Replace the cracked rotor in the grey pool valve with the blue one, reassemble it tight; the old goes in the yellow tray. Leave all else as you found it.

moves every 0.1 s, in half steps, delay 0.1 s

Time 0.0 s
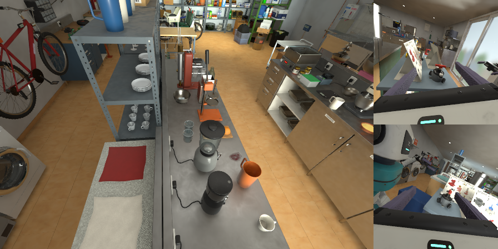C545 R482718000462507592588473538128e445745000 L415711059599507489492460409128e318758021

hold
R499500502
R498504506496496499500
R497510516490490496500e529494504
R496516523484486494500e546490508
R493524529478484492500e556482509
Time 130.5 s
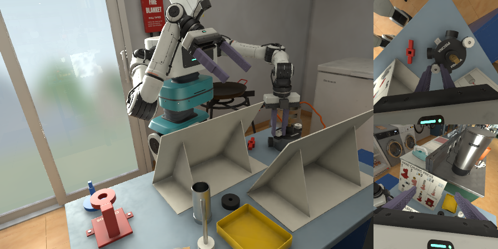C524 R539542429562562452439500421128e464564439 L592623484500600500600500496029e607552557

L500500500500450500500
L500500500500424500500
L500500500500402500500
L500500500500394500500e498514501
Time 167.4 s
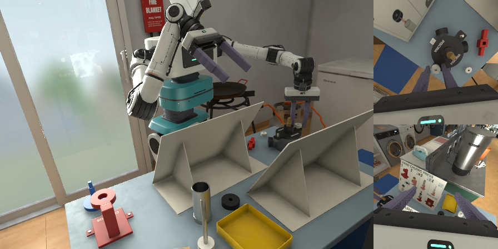C524 R539542429562562452439500421128e464564439 L619623499501600500407501536037e614556574

L500500500500608500500
L500500500501608502500
L500500500501606502500
L500500500500606500500
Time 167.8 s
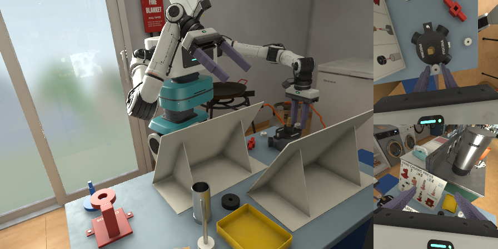C524 R539542429562562452439500421128e464564439 L619623499500600500464500593037e615555574

L500500500499608498500
L500500500500608500500
L500500500500608500500
L500500500500608500500
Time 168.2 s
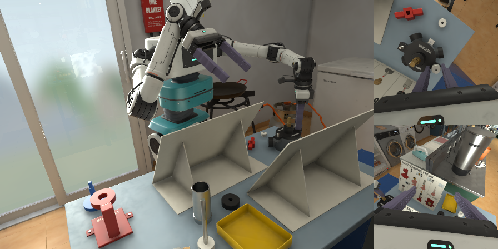C524 R539542429562562452439500421128e464564439 L619623499500600500544501590037e615553574

L500500500502604499485
L500500500502584499500
L500500500500560500500
L500500500500532500500
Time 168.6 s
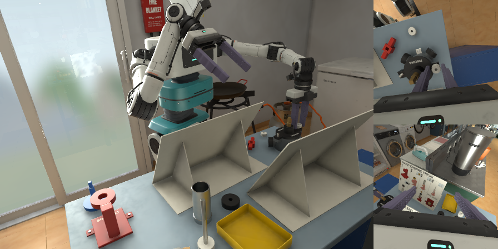C524 R539542429562562452439500421128e464564439 L618623499500600500593500536037e615552574

L500500500500510500500
hold
hold
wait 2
L500500500500478500500
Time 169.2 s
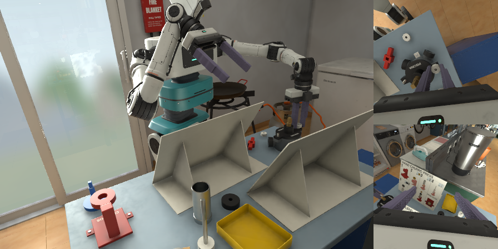C524 R539542429562562452439500421128e464564439 L619623499500600500598500522028e615552574

L500500500500450500500
L500500500500424500500
L500498500500402500500
L500498500500394500500
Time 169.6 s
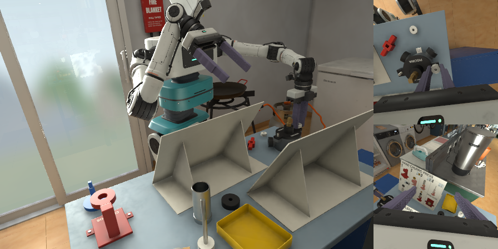C524 R539542429562562452439500421128e464564439 L619623499500600500584500554028e615553574

L499498498500392500500
L499498498500392500500
L499498498500392500500
L499498498500392500500
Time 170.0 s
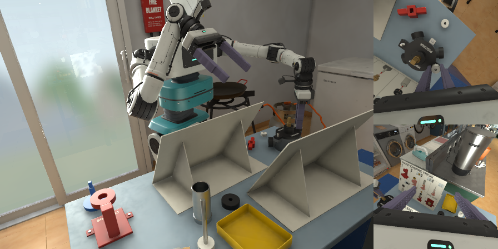C524 R539542429562562452439500421128e464564439 L619623499500600500517500598028e615554574

L499498498500392500500
L499498498500392500500
L499498498500392500500
L499498498500392500500
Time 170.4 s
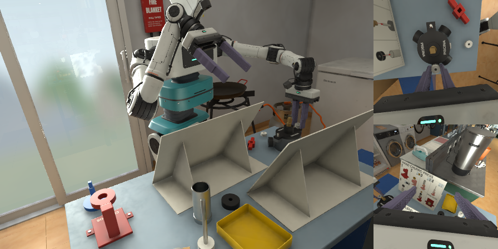C524 R539542429562562452439500421128e464564439 L619623499500600500439500579028e614555574

L499498498499392498500
L499498498499392498500
L499498498500394500500
L499498498500394500500
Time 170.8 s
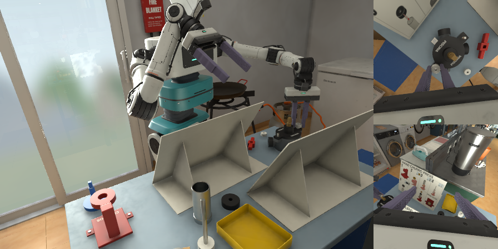C524 R539542429562562452439500421128e464564439 L619623499500600500402500518028e614557574

L499498498499392498500
L499498498499392498500
L499498498500392500500
L499498498500392500500
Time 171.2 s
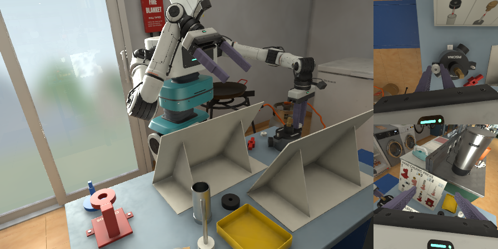C524 R539542429562562452439500421128e464564439 L619623499500600500426500432028e614558574

L499498498500392500500
L499498498500392500500
L499498498500392500500
L500498500500392500500
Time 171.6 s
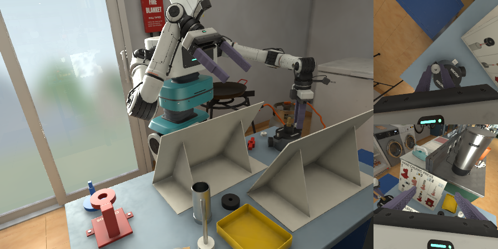C524 R539542429562562452439500421128e464564439 L619623499500600500500500400028e613560573

L500498500500392500500
L500498500500392500500
L500498500500396500510
L500498500500416500509
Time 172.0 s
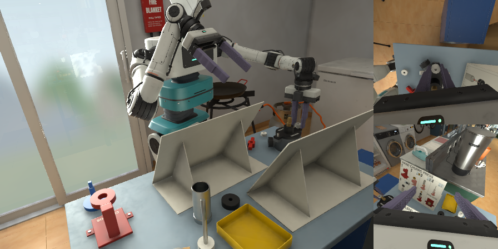C524 R539542429562562452439500421128e464564439 L619623499499600500574500433028e612563573

L500498500500444500500
L500500500500490500500
L500502500502536499500
L500500500502574499500
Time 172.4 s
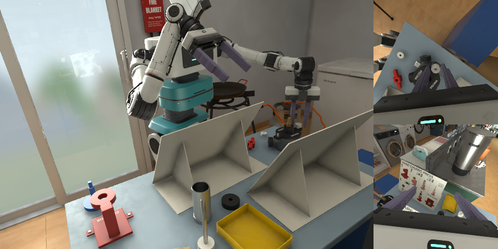C524 R539542429562562452439500421128e464564439 L619622499500600500594500467038e612564573

L500500500500598500500
L501500502500606500500
L501500502500608500500
L500500500500608500500
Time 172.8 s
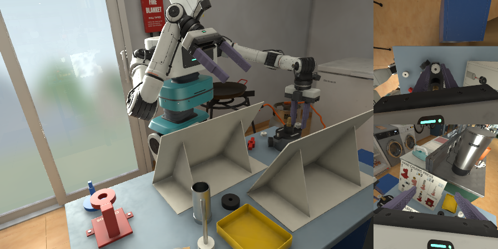C524 R539542429562562452439500421128e464564439 L619623499500600500553500415037e613562573

L500500500500608500500
L500500500500608500500
L500500500500608500500
L500500500500608500500
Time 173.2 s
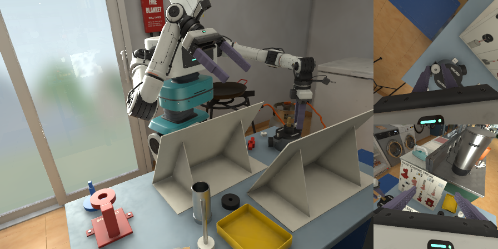C524 R539542429562562452439500421128e464564439 L619623499500600500473500404037e613559574

L500500500500608500500
L500500500500608500500
L500500500500606500500
L499500498500606500500
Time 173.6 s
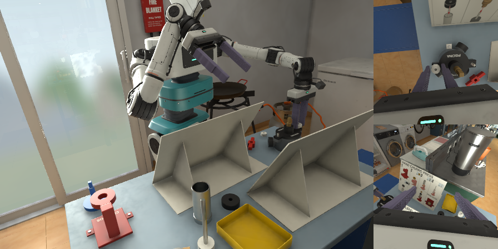C524 R539542429562562452439500421128e464564439 L619623499501600500411501455037e614557574

L500500500500608500500
L500500500500608500500
L500500500500608500500
L500500500500608500500
